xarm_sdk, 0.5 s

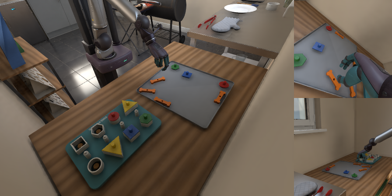R 509 116 105, 0 0 -100, 100 7 0, 25, tips 15 27 124, 24 67 125, 6 67 125, -10 40 66, -21 39 60. Base. Camera 1000 -356 564, -56 41 -72, 64 77 -7
arm.set_servo_cartesian([509.1, 116.3, 104.8, -179.9, 0.2, 94.1])
arm.set_gripper_position(224)
arm.move_thumb(15.2, 26.8, 124.2)
arm.move_index(23.7, 67.2, 125.0)
arm.move_middle(5.8, 67.0, 124.8)
arm.move_ring(-9.9, 40.4, 66.0)
arm.move_little(-21.1, 38.8, 59.5)
base.move(0.0, 0.0, 0.0)

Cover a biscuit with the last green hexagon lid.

arm.set_servo_cartesian([484.9, 246.4, 95.6, -179.9, 0.0, 96.2])
arm.set_gripper_position(223)
arm.move_thumb(14.8, 26.3, 123.7)
arm.move_index(23.7, 67.0, 124.9)
arm.move_middle(5.8, 67.8, 124.8)
arm.move_ring(-9.9, 40.4, 66.1)
arm.move_little(-20.9, 38.8, 59.6)
base.move(-0.1, -0.1, 0.0)
